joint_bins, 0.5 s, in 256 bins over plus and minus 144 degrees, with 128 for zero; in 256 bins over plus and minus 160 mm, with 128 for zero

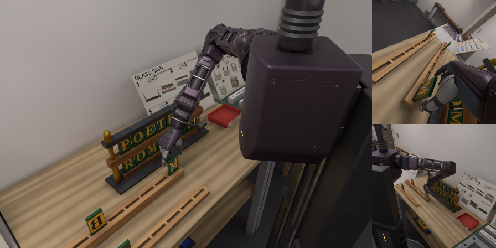R joints 70 73 -121 123 32 -19 28, 324 -193 103, 0 0 -100, 58 81 0, 48, tips 13 -2 104, 13 81 105, 5 36 62, -8 34 55, -18 33 50. Torso joints 852. Base. Camera 187 470 729, 10 -81 -58, -99 -12 -1

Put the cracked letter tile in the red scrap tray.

128 128 128 128 128 128 128 111 128 136 128 128 119 128 128 128 128 128 128 128 128 128 128 128 128 128 128
